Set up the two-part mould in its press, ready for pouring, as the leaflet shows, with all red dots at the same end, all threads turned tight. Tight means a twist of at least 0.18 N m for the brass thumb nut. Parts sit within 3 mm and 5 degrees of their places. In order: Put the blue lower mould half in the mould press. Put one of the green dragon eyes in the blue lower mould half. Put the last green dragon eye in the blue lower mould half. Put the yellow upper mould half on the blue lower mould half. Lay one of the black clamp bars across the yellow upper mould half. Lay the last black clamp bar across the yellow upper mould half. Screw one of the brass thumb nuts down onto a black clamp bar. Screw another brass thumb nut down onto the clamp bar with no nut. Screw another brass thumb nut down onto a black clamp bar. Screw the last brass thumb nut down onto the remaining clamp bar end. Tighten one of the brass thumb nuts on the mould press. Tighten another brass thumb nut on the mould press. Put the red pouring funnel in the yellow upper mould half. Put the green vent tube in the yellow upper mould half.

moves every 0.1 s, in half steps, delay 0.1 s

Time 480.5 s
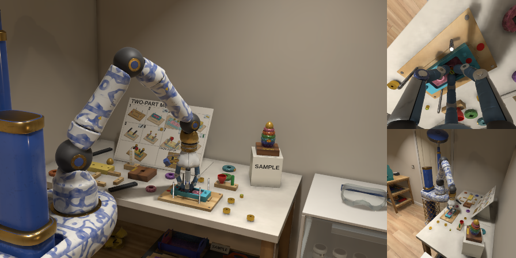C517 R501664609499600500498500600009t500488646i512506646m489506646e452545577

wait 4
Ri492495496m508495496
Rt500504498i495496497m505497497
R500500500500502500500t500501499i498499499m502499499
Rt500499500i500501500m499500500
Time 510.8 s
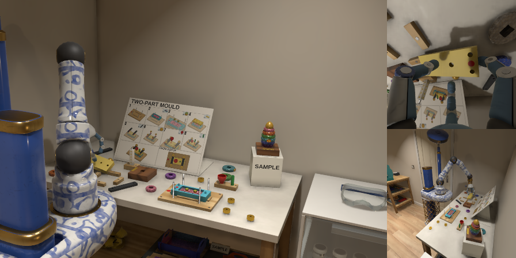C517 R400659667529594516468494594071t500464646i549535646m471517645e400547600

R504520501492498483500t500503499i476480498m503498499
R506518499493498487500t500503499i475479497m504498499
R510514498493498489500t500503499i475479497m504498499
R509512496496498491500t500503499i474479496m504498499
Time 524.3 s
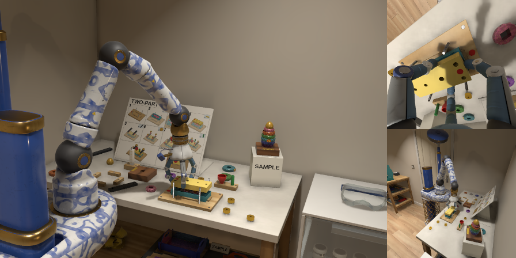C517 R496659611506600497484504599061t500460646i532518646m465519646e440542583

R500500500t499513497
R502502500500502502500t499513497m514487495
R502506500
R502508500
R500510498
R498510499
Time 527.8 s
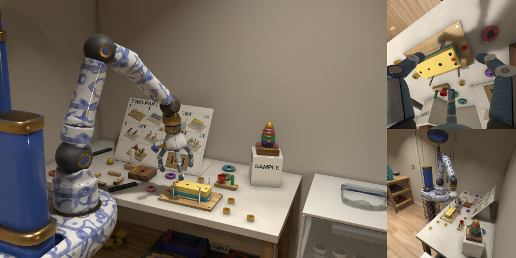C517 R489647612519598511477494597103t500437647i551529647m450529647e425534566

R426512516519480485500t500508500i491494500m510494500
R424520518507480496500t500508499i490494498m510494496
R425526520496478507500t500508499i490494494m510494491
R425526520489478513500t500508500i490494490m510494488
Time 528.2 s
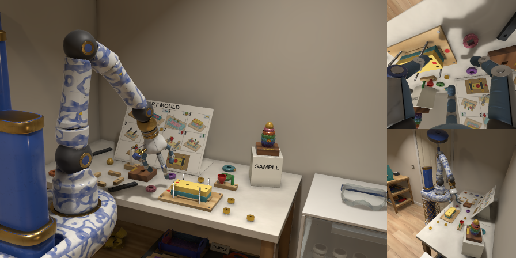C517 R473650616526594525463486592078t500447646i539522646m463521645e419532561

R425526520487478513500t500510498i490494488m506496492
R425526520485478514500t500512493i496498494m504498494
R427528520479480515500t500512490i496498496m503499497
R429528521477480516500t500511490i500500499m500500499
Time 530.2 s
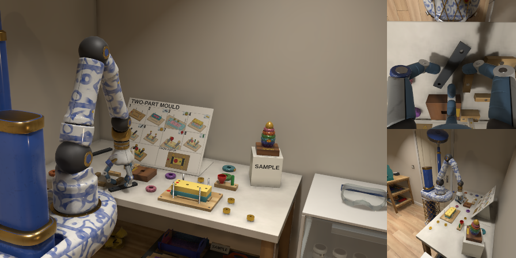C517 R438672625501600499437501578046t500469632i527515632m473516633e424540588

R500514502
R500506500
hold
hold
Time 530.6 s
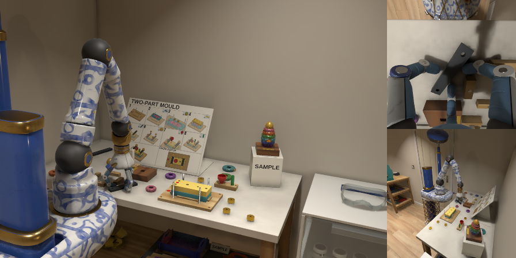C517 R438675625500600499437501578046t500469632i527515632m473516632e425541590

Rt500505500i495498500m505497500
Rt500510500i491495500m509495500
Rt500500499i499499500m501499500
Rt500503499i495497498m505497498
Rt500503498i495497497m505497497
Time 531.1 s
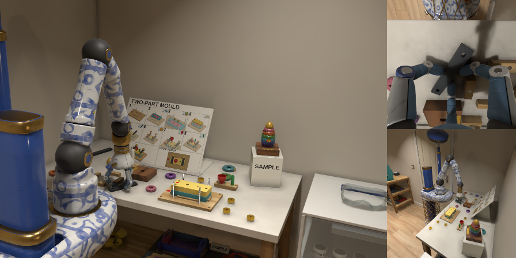C517 R438675625500600499437501578035t500473632i522513632m478513632e425541590

Rt500505499
Ri496498499
Rt500503499m502498500
Rt500504499i498497500
Rm502497500
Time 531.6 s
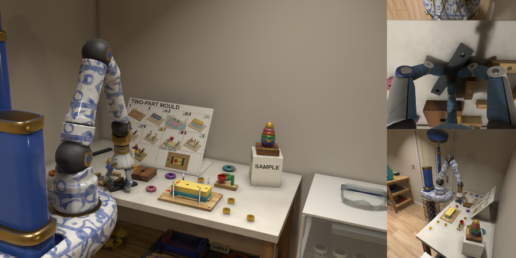C517 R438675625501600499437501578026t500476632i516511631m484511631e425541590

Rt500505498i498497499m503497499
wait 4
R500502500i499496499m501496499
hold
hold
R500488500500498502500
R504472499502498500500
R523452494507492496500
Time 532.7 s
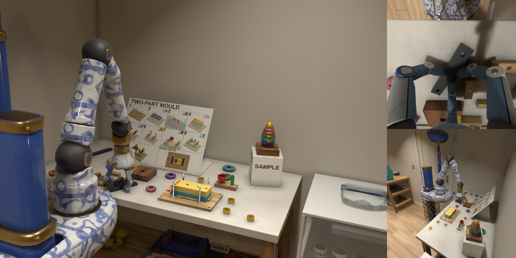C517 R438672625500600500437500578025t500476632i516511631m484511631e425539587

R546440487511486493500
R571438479519480487500
R588444474526476479500
R599450474522472474500
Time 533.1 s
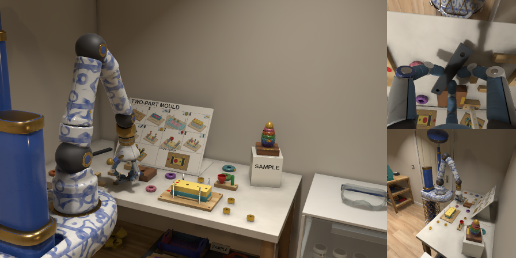C517 R449662622507599512428497570025t500476632i516511631m484511631e422534570

R603456473514470472500
R605460475502470475500i500496499m500496499
R605462475493472481500
R603470477477474499500
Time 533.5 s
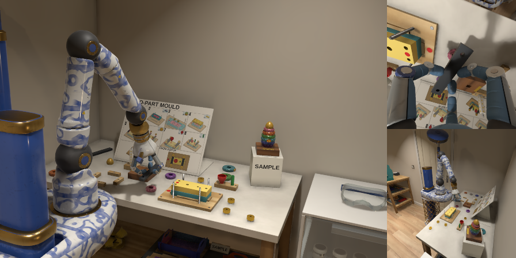C517 R471652617520595522415506553025t500476632i516511631m484511631e422533563

R596480481463478519500
R581500486465484525500
R559520490474490521500
R531528492486494512500
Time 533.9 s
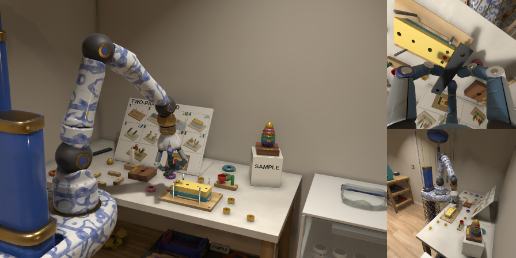C517 R489650613506600504408504538025t500476632i516510631m484511631e436538575

R512524497
R500514500
hold
hold
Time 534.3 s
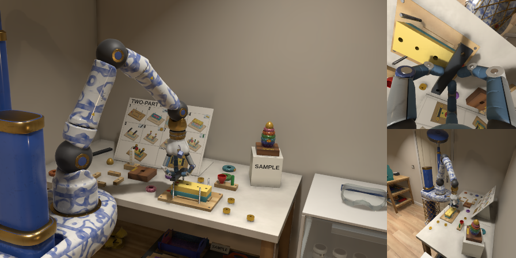C517 R491654612502600500407502536025t500476632i516510631m484511631e439539577

hold
R500500500500500502500
R500502502501500506500
R500506502501500506500
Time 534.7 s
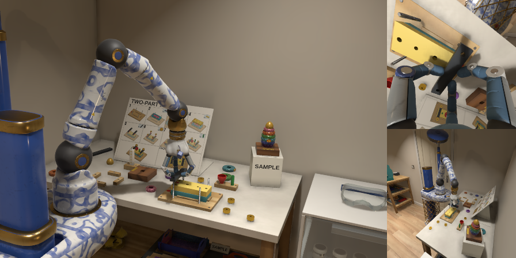C517 R491655613500600501407500537025t500476632i516510631m484511631e440540577

R500510500
R500510500
R500510500
R500512500
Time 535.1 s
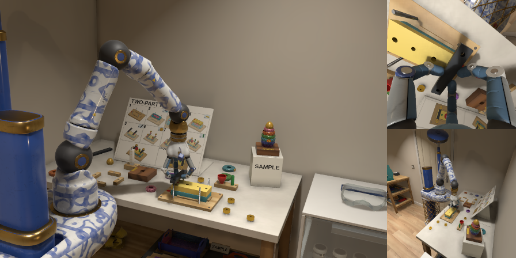C517 R491657613499600501407499536025t500476632i516510631m484511631e442541578

R500512498
R500510500
R500510500
R500512500
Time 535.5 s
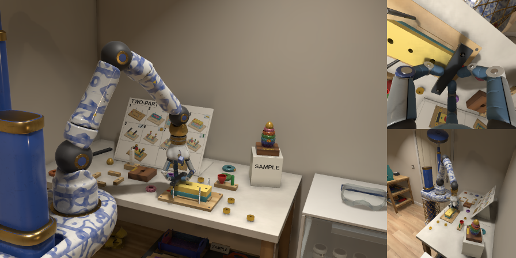C517 R491659613499600501407499536025t500476632i516510631m484511631e443541579

R500512500
R500510500
R500506500
hold
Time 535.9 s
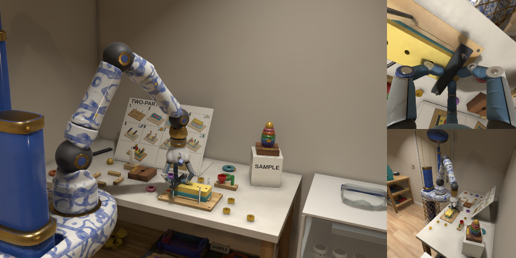C517 R491661613500600501407499536025t500476632i516510631m484511631e444542580

hold
R500500500500502500500t500503499i500498500m500498500
R500500500500504500500t500501500i500499500m500499500
Rt500499500i501500500m499500500
Rt500498500i502501500m498501500
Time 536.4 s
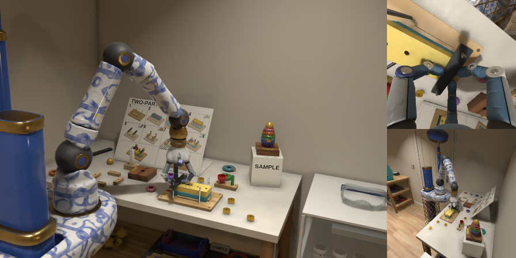C517 R491661613500600501408499538027t500475632i517511631m484511631e444542580

Rt500498500i503501500m497501500
R500498500t500497500i503502500m497501500
R500482500t500493500i507504501m492504501
R497462503500502500500t500495500i507504501m492504501
R477440522505508495500
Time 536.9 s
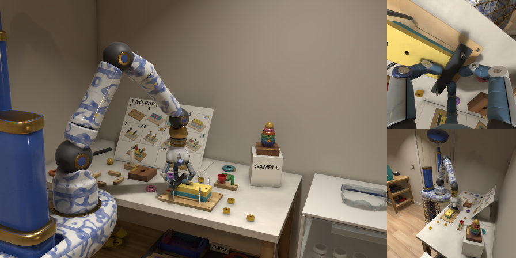C517 R491659613499600501408499538038t500470632i522514632m478514632e442541578

R456430546512516489500i503501500
R434444566520520483500i502500500
R424466578530524480500t500501500m499500500
R419482581537526483500
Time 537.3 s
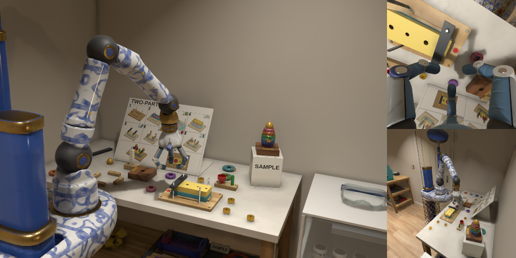C517 R481647623510599511413503549046t500468632i526515632m474516633e428535571

R417490582542526488500
R417494582544526495500
R419496583543528506500
R418496586532528515500
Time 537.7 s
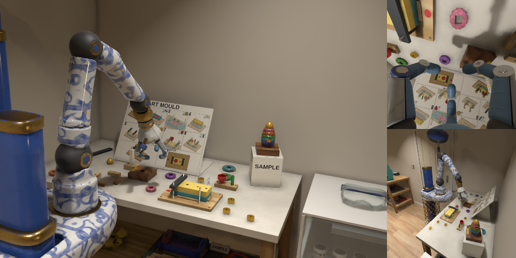C517 R464645641522591536424492565045t500469632i527515632m473516633e420533567

R417496590524528523500
R415496593519530528500
R417496590518530531500
R416494588516528531500
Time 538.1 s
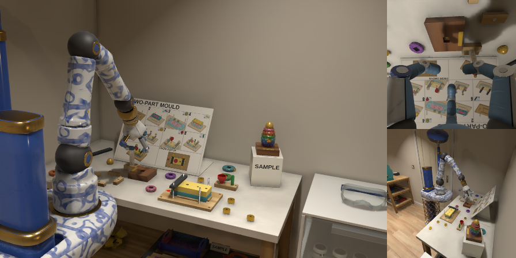C517 R447644660516587547443469577045t500469632i527515632m473516633e419535575

R416494588511528530500
R417496590508528531500
R415496593501530531500
R419494592486528528500
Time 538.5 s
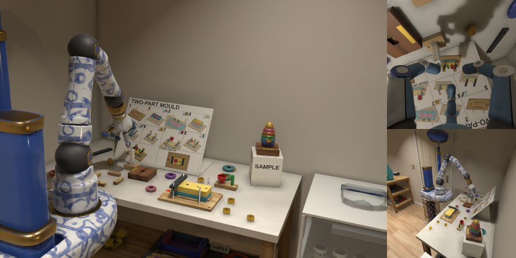C517 R429642679507586550469454583045t500469632i527515632m473516633e415539587

R419494592473528525500e464546589
R421494591464528521500e460564605
R425496588459526516500
R433504580461522509500
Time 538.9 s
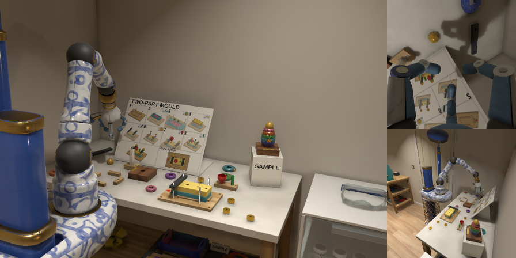C517 R411641700500597525497475597045t500469632i527515632m473516633e407552609

R439512570466518504500
R447526560472516503500
R455558552478516501500
R467588541485514499500
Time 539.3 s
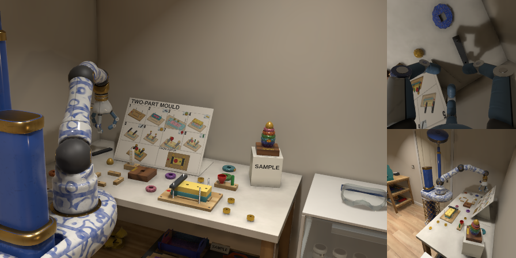C517 R400645711499600505509496599045t500469632i527515632m473516633e403580630

R481598523494508499500
R496588509
R502560501
R502538501
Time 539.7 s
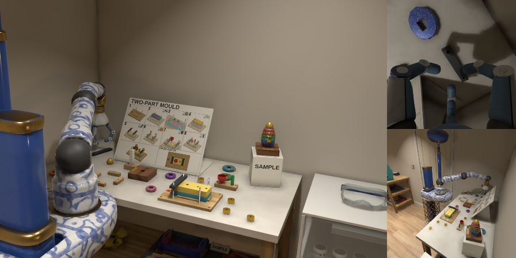C517 R397664715500600499515501599045t500469632i527515632m473516633e402594635

R500516502
hold
hold
hold
hold
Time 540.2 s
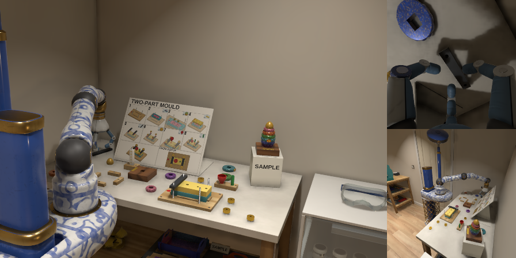C517 R397668715499600500515500599045t500469632i527515632m473516633e402595635

R501508498
R501520498
R501528498
R500530500
R500524500
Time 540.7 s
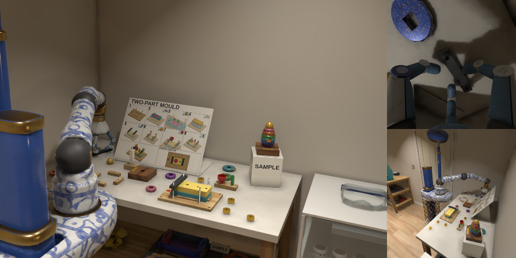C517 R397672715499600500515500599045t500469632i527515632m473516633e402596635

R500516500
R500506500
R500502500
hold
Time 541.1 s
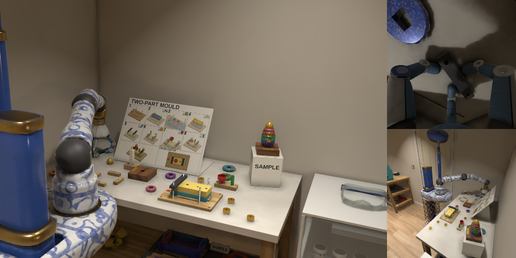C517 R397675715499600500515500599045t500469632i527515632m473515632e402597636

hold
Rt500504500i496498500m505497500
Rt500510500i491495500m509495500
Rt500501500i497499500m503498500
Rt500502499i495497498m505497498
Rt500502498i495497497m505497497
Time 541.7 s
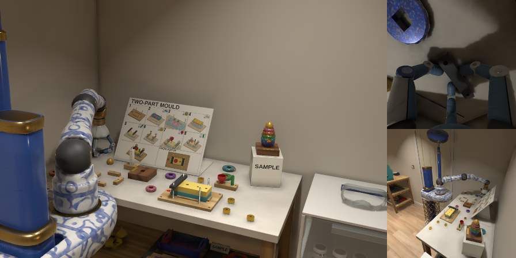C517 R397675715499600500515500599034t500475632i521512632m479512632e402597636

Ri495497498
hold
Rt500502500
Ri496498499
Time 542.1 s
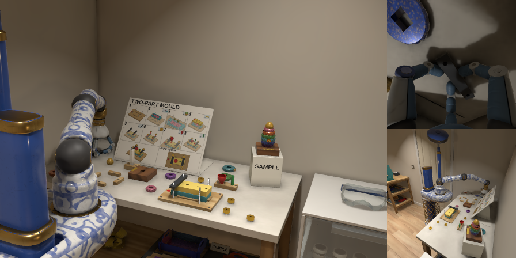C517 R397675715499600500515500599029t500476631i520511631m481509630e402597636

hold
hold
R502486500t500503499i494497498m504499499
R502468500
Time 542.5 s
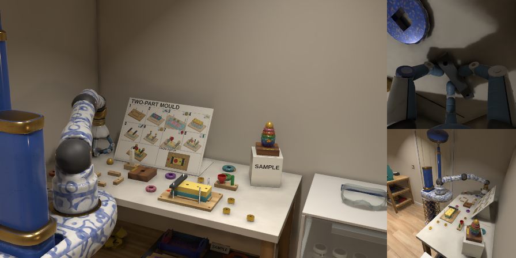C517 R397674715499600500515500599028t500477631i520512632m482509630e402596636

R500436498
R500416490i494496497m504500499
R499430461
R500460430498500500500
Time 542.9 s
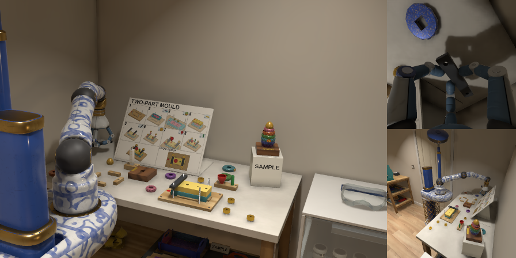C517 R397660712499600500514500599027t500478631i520512632m482508631e402585632

R496476406
R497486385
R497496369
R498500363e491408412
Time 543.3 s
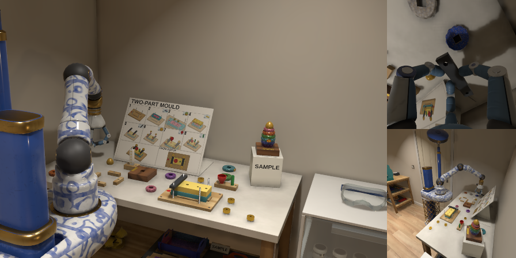C517 R396658689499600500514500599027t500478631i520512632m482508631e400560616

R501492368498502500500
R513468386500510500500
R533448408504520501500
R563448429515532503500
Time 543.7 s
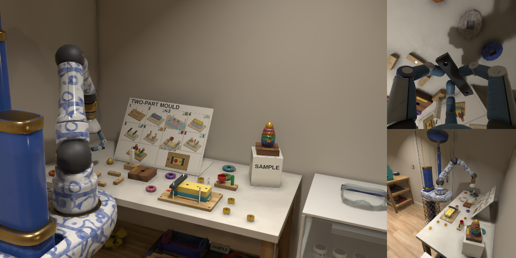C517 R399652664499600503521497598027t500478631i520512632m482508631e402544596

R585460444524544505500
R597474450530550505500
R595484452534554504500i494495497m504502499
R593490453536558504500
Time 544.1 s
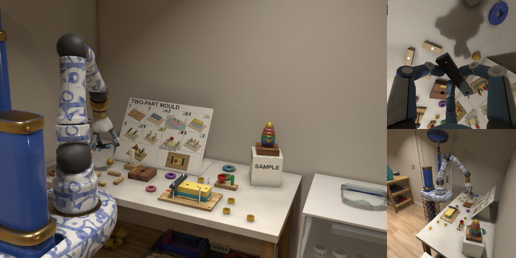C517 R417646654500597525553479582027t500478631i520512632m483508631e410535576

R592490453534560506500
R592492453529562507500i494497497m503500498
R592492455523562509500
R592492457515564511500
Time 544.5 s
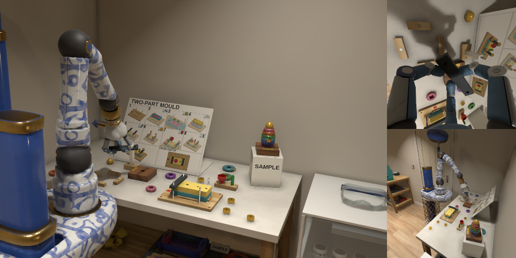C517 R437644644510590543584469545027t500478631i520512632m483508631e416532560

R592492457508566515500m503500499
R593492459506568515500
R595492458506568515500m503501499
R595492458508568515500
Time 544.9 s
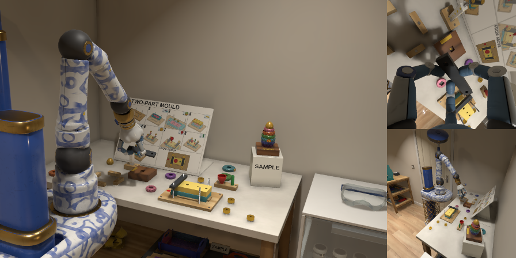C517 R456642635520589541598479498026t500478631i520512632m483508631e418532555

R595492458510568514500
R595492458510568514500
R595492458506568515500i495496497
R597492458498566519500
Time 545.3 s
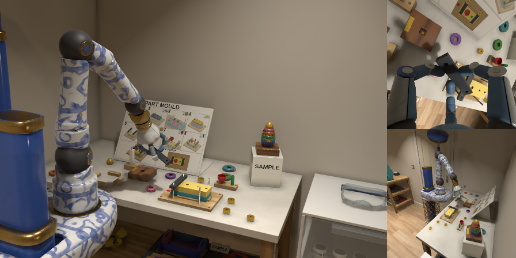C517 R475641626528589535587492451026t500478631i520512632m483508631e418532556

R599492459492564525500
R597492460485562530500
R595492460481560533500
R595496460477556534500
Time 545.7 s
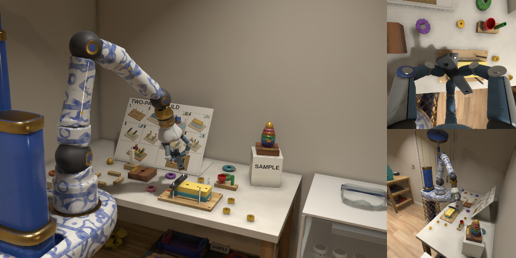C517 R495639617519597515557502418026t500478631i520512632m483508631e424535572

R595506460475552533500
R592524463477550530500
R580542466481544523500e592578589
R554558475487532513500e570566561
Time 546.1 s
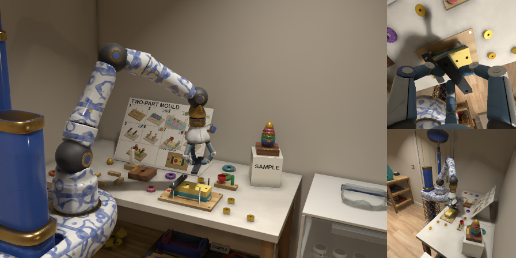C517 R513644608498600496523496403026t500478631i520512632m483508631e442548594

R528562487493520506500e546546538
R511548495m504502499
R504530499
R500512498
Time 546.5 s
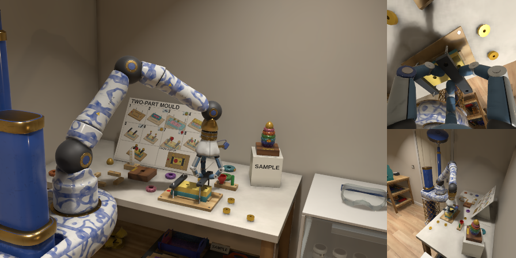C517 R517655606494600493515494401026t500478631i520512632m483508631e449555600

Rm503501499
hold
R500498500500502500500
hold
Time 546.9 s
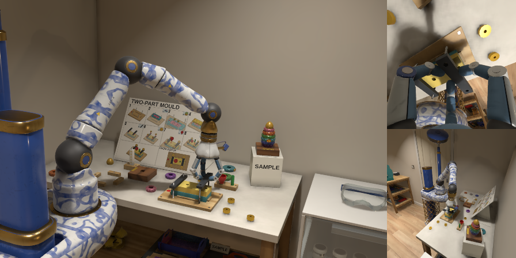C517 R517655606494600493514494401026t500478631i520512632m483508631e449555600

R500500500500500500500
hold
R499502502499502504500
R499504502500504508500
R500508502
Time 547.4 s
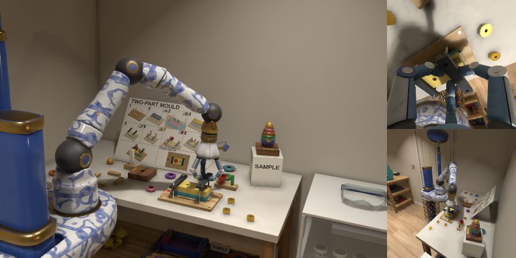C517 R517655606491599493513494401026t500478631i520512632m483508631e451556600

R500510500
R498512500
R500512500
R500512500
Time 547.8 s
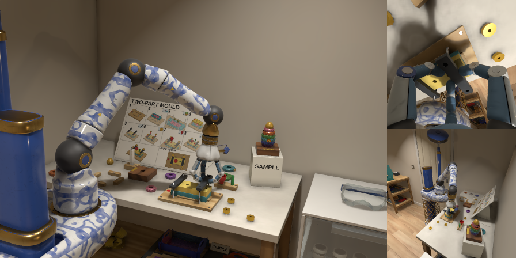C517 R517658606491599493513495401026t500478631i520511632m483508631e452557601

R500510500
R500510500
R500510500
R500510500
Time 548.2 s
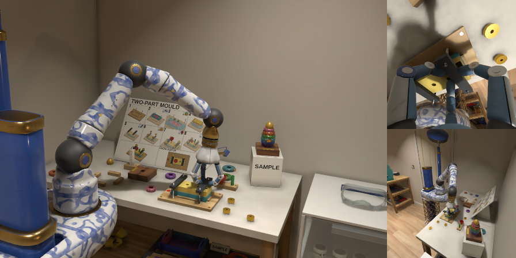C517 R517661606491599493513495401026t500478631i520511632m483508631e453558601

R500510500
R500508500
hold
R500500500
